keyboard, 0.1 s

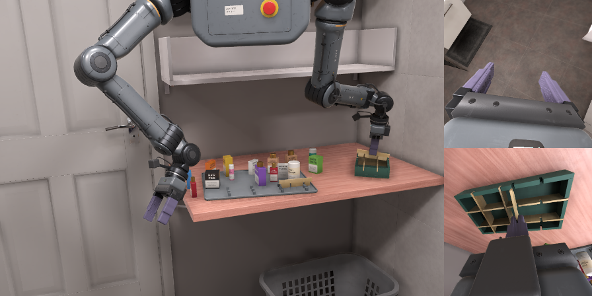R 592 457 1584, -6 99 15, -36 12 -92, 2. L -211 483 1080, -42 74 -53, -55 26 80, 94. Base. Camera 536, -1 25 97, 100 4 0

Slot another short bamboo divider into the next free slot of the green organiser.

R> f2 x2
